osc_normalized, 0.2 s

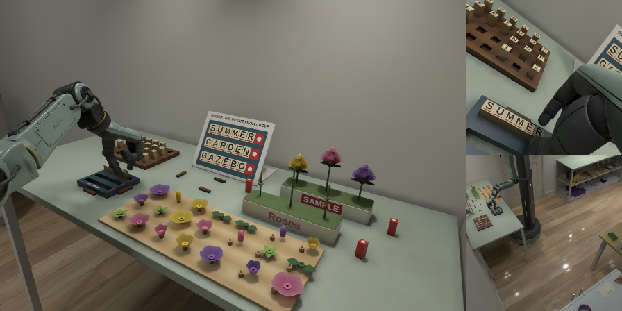R 236 353 53, 0 1 -100, 77 63 1, 9, tips 20 36 148, 21 76 150, 8 53 90, -13 48 80. Camera 351 -544 445, 22 90 -38, 97 -23 3

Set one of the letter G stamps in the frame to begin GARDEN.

[0.022, 0.043, 0.090, 0.000, 0.000, 0.000, 0.85, 0.000, 0.000, 0.000, 0.000, 0.000, 0.000, 0.000, 0.000, 0.000, 0.000, 0.000, 0.000]
